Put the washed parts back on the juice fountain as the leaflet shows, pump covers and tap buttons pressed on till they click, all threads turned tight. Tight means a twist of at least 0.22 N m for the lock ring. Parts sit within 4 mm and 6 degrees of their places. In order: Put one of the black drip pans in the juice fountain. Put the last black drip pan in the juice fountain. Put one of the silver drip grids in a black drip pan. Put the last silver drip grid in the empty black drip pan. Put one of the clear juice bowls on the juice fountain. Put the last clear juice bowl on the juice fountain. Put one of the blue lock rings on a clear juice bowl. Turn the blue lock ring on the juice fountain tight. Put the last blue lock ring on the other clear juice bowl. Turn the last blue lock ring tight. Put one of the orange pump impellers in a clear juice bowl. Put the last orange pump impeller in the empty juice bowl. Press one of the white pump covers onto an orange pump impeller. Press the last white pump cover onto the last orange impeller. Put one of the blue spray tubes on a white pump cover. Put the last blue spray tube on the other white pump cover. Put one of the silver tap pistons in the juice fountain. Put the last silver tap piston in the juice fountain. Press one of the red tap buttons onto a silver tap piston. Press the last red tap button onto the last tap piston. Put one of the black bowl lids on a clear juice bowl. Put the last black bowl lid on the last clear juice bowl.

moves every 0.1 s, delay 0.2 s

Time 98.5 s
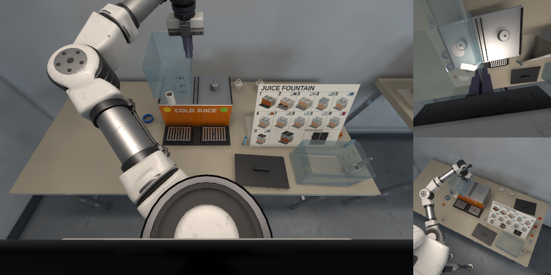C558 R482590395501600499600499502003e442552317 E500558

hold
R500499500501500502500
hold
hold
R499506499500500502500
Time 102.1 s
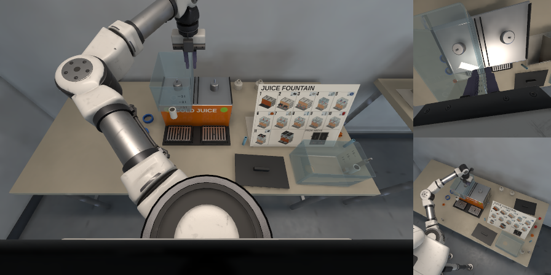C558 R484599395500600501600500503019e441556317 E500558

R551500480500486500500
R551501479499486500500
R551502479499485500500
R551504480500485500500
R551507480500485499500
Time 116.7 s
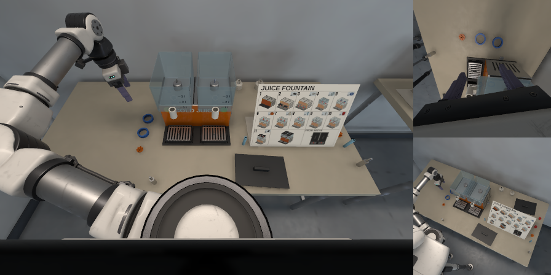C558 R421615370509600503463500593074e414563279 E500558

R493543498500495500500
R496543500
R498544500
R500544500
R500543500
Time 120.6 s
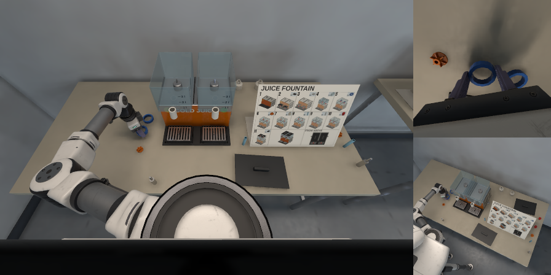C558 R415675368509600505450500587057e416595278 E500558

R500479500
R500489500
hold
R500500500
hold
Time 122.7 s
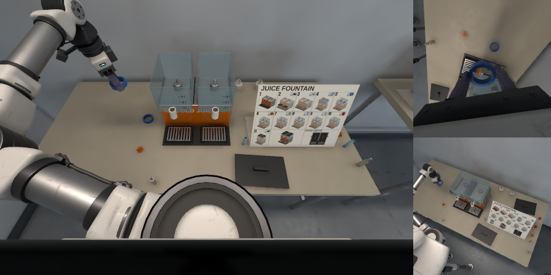C558 R419599371508599506442500582057e415557278 E500558

R547494520500474500500
R548499520500473500500
R548500520500473499500
R548500520500473499500
R547500520500473500500
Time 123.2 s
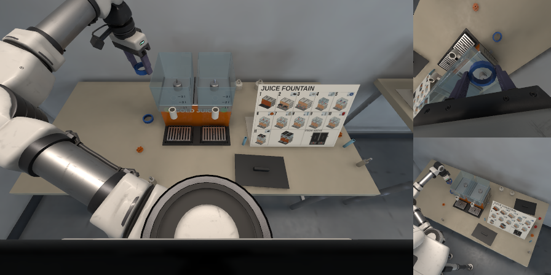C558 R444593381504600509411500546057e421548287 E500558

R547500520501472500500
R548500519501472500500
R548499519500473500500
R547499520500473500500e529498531
R547500520501473500500e529508533
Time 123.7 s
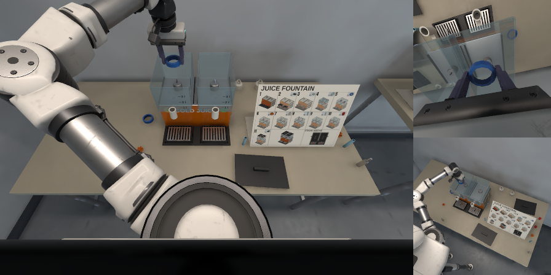C558 R470593392499599510400500496057e432542302 E500558

R548501519501473500500e532508532
R547504518500473500500
R544509517500474500500
R535517514501479500500
R525524511501485500500
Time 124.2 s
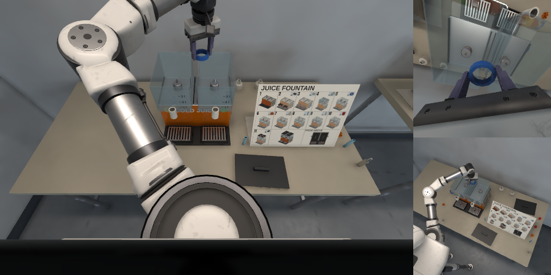C558 R496594403494600508415500448057e450543320 E500558

R517528507500490499500
R511529504500494499500
R507531502501497500500
R504531502501498500500
R501528501
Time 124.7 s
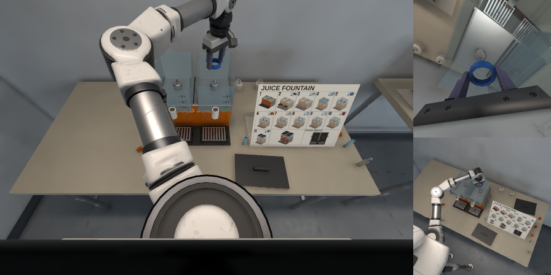C558 R507608407493599507429500430057e461549328 E500558

R500523500
R500514499
hold
hold
hold
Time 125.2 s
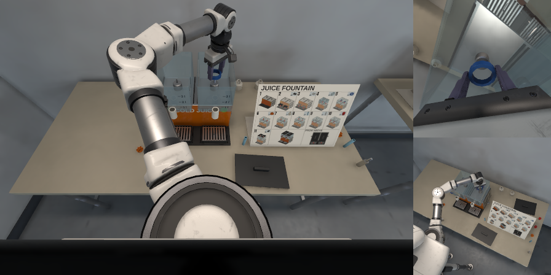C558 R508620407493599508430500429057e460555329 E500558

R500507501
R500515500
R500519500
R500518500
R500514500
R500509500
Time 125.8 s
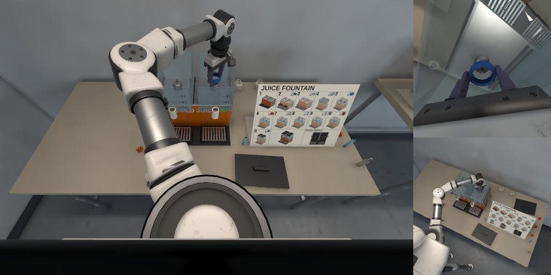C558 R508625407493599508430500429057e460557330 E500558

R500508500
R500509500
R500508501
hold
hold
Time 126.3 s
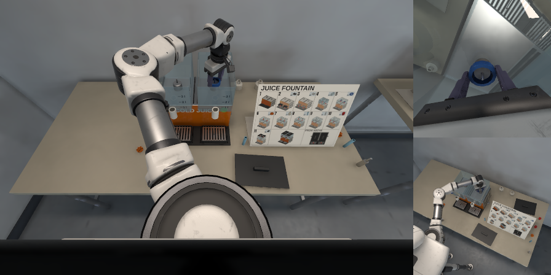C558 R508631407493599508429500429057e460560330 E500558

R500507500500500500500
R500513500
R500510501
hold
hold
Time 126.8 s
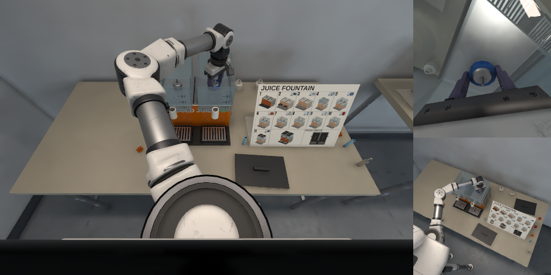C558 R508635407493600507429500429057e460562331 E500558

R499502501500524500500
R499501501500548500500
R499500501500557500500
R499500501500559500500
R499500501500559500500
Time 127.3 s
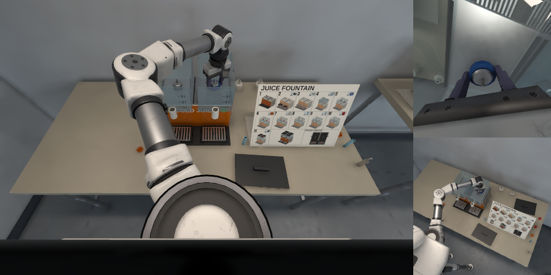C558 R508635407496600509409500457057e458563330 E500558

R500500501500558500500
R500500501500558500500
R500500501500559500500
R500500501500559500500
R500500501500559500500
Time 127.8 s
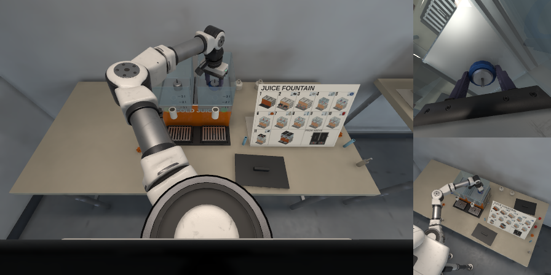C558 R507635407506600508420500561057e454567328 E500558

R501500501500558500500
R501500501500558500500
R501500501500558500500
R501500501500558500500
R501500500500558500500
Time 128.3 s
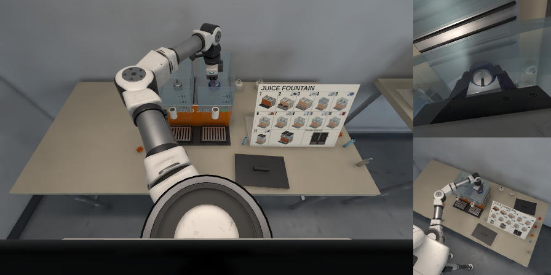C558 R507635407510599498518500598057e457571330 E500558

R501500500500558500500
R501500500500558500500
R501500500500558500500
R500500500500558500500
R500500500500554500500
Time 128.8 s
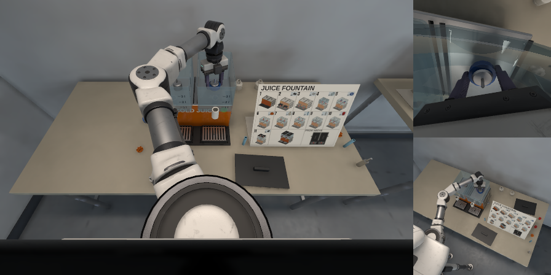C558 R507635407503599490596500529057e464572333 E500558

R500500500500533500500
R500500500500511500500
hold
hold
R500500500500500500512
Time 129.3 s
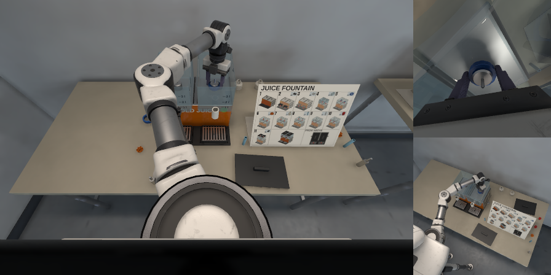C558 R508635407496599491591500458057e466571334 E500558

hold
hold
hold
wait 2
R500499500500487500500
R500496499500464500500
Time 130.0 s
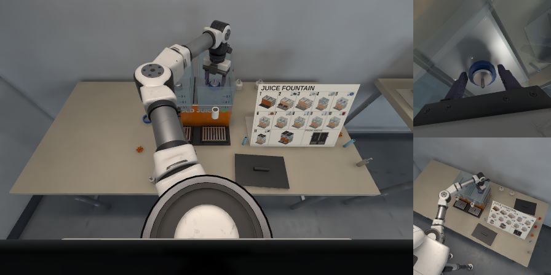C558 R508635407496599491591500457069e466571334 E500558

R500496499500448500500
R500498500500443500500
R500500500500442500500
R500500500500441500500
R500500500500442500500
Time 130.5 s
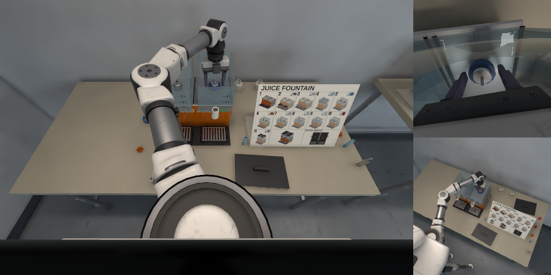C558 R508634407502599490597500524069e464571333 E500558

R500500500500442500500
R500500500500442500500
R500500501500442500500
R499499501500442500500
R500499500500442500500
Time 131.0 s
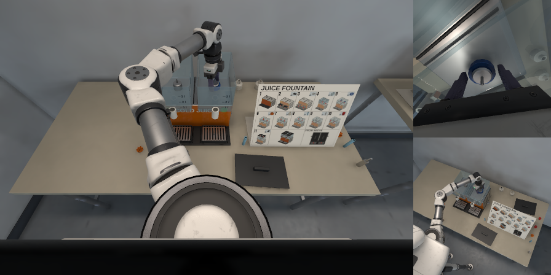C558 R508634407509600497522500597069e458570330 E500558

R500500500500441500500
R500500500501441500500
R500500500501442500500
R499500500500442500500e502494500
R500500500500442500500
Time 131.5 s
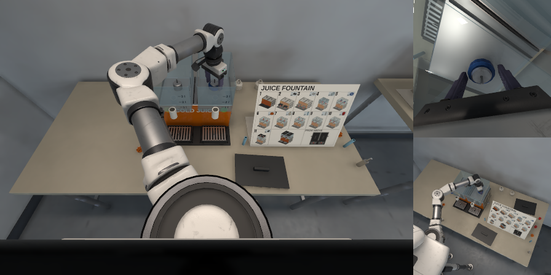C558 R508634408506600508423500564069e455566328 E500558

R500501499500442500500
R500500499500442500500
R500499500500441500500
R500500500500441500500
R500500500500442500500
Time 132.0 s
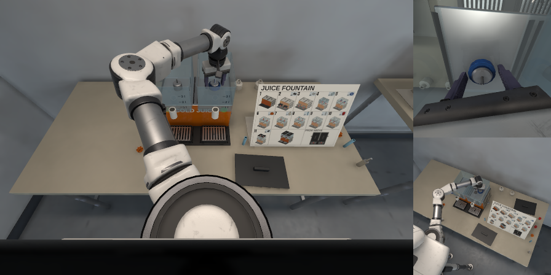C558 R507634407496600509408500461069e458562330 E500558

R500500500500442500500
R500500500500442500500
R501500499501442500500
R500500499500442500500
R500500500500455500460
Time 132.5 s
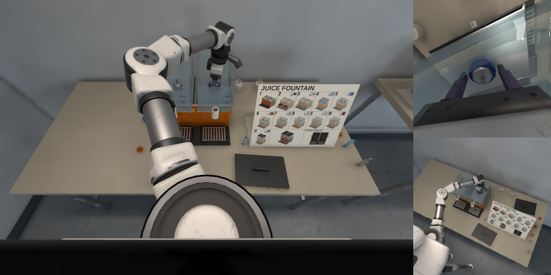C558 R507634407490600500494500400069e465561333 E500558

R500500500500478500460
R500500500500495500460
hold
R500500500500500500460
R500500500500500500490
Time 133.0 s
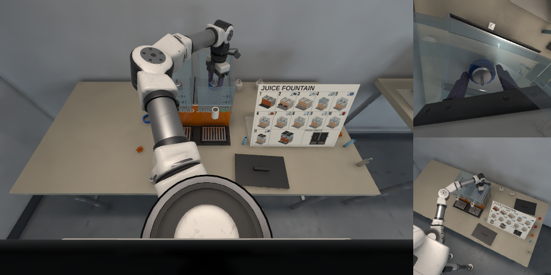C558 R507634407492600495554500416057e467561333 E500558

R500500500500514500490
R500500500500537500490
R500500500500552500500
R500500500500557500500
R500500500500558500500
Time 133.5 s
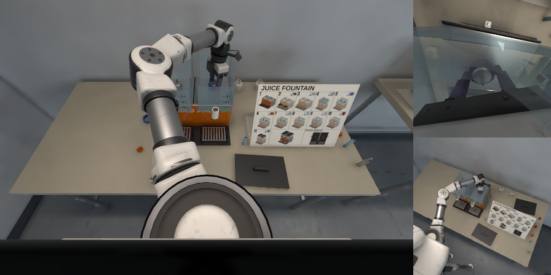C558 R507634407491600497531500405056e466561333 E500558

R500500500500558500500
R500500500500558500500
R500500500500558500500
R500500500500559500500
R500500501500559500500
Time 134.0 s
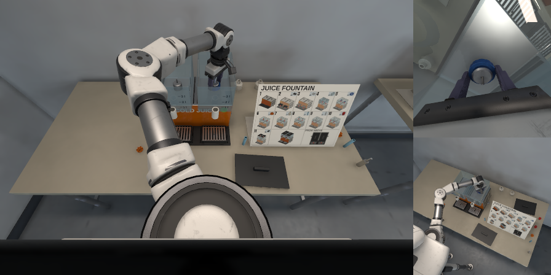C558 R507634407493600507430500429056e460561331 E500558

R500500501500558500500
R500500501500558500500
R500500501500558500500
R500500501500558500500
R500500501500558500500
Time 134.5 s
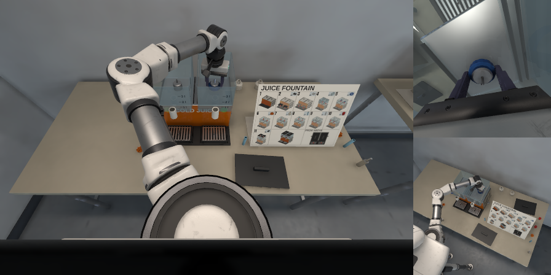C558 R508634407503600509405500531056e455565328 E500558

R500500501500558500500
R500500501500558500500
R500500501500558500500
R500500501500558500500
R500500501500558500500
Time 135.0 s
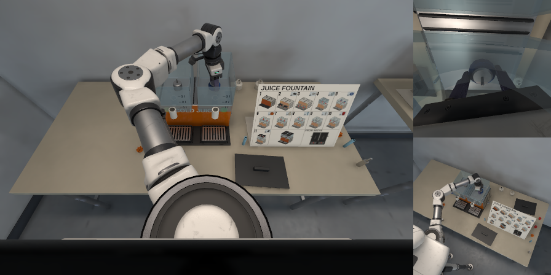C558 R508635407510600501484500599056e456569329 E500558

R500500501500559500500
R500500501500559500500
R500500501500558500500
R500500500500558500500
R500500500500558500500
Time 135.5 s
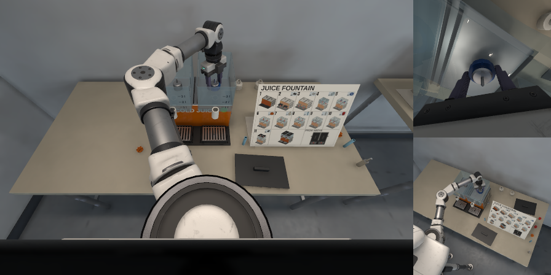C558 R508635407506599492581500559056e462571332 E500558

R500500500500558500500
R500500500500545500500
R500500500500522500500
hold
hold
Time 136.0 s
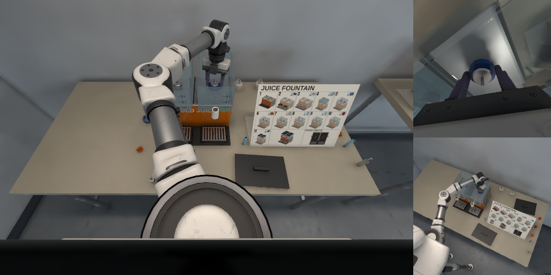C558 R507635407496599491592500462056e466571334 E500558

R500500500500500500513
hold
hold
hold
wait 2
R500500500500496500500
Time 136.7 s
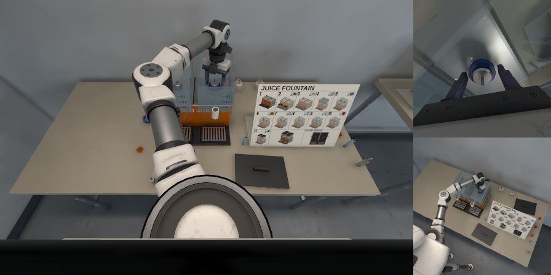C558 R507635407496600491590500457069e466571334 E500558

R501500500500475500500
R501500501500453500500
R500500501500444500500
R499500500500442500500
R500500500500442500500
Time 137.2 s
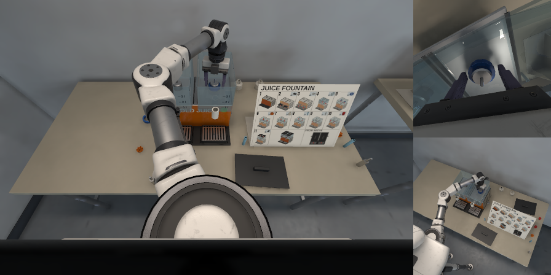C558 R508635407499600490600500492069e465571334 E500558

R500500500500442500500
R500500500500442500500
R499500500500442500500
R500500500500442500500
R500500500500442500500
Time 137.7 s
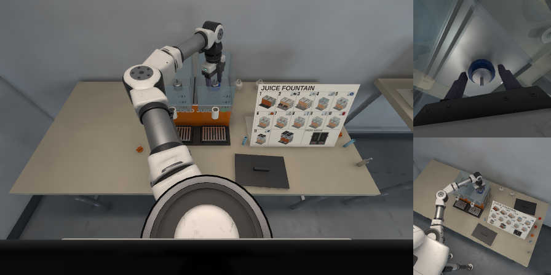C558 R508635407508600495553500585069e460571331 E500558

R500500501500442500500
R499500500500442500500
R499500500501441500500
R500499500501441500500e497496498
R500500500500442499500
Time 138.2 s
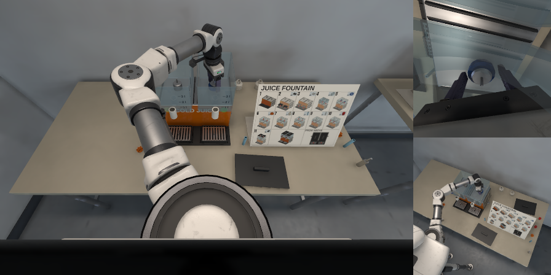C558 R507635407508600505448500586069e455568329 E500558

R500501500500442499500
R500500500500442500500
R501499499500442500500
R500500500500442500500
R500500500500441500500
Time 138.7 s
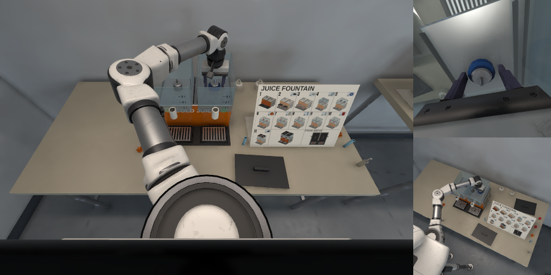C558 R507635407499600510400500493069e456565329 E500558

R500500499500441500500
R500500500500442500500
R500499500500442500500
R500500500500442500500
R500500500500442500500
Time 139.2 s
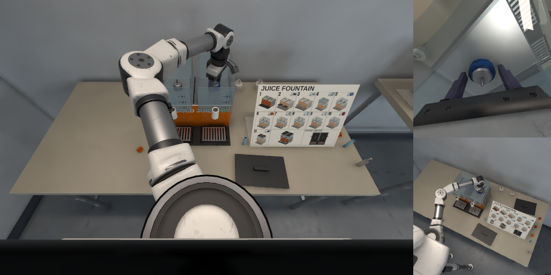C558 R507635407491600504462500408069e462563332 E500558

R500500500500446500460
R501500500500466500460
R500500500500488500460
R500500500500499500460
R499500500500501500490
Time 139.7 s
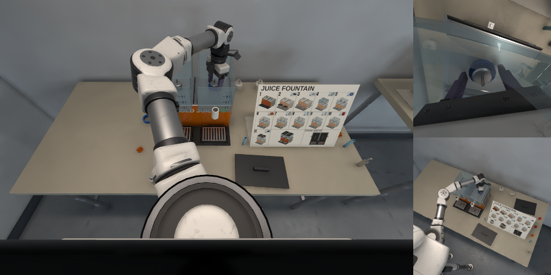C558 R508635407492600495553500415063e467563334 E500558

R500500500500500500490
R500500500500504500490
R499500500500525500500
R499500500500546500500
R499500500500556501500
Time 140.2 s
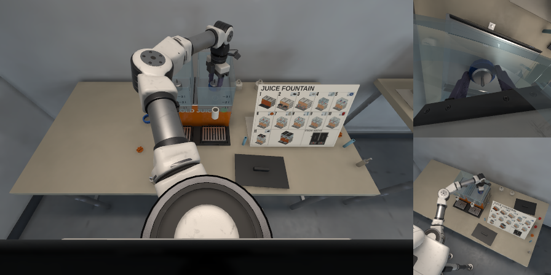C558 R508635407492600495552500415056e467563334 E500558

R499500500500558500500
R499500500500558500500
R499500500500558500500
R499500501500558500500
R499500501500558500500
